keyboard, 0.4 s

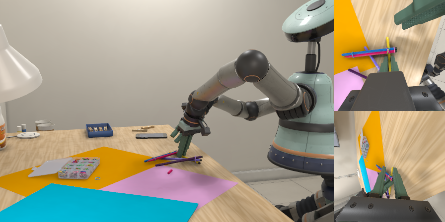R 35 359 1454, -62 62 -49, 49 79 37, 20. L 54 399 1364, -23 92 31, 79 0 61, 7. Camera 417, 0 17 98, 100 0 0

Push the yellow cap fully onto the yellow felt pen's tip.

R> a5 f16 s27 L> r12 x7
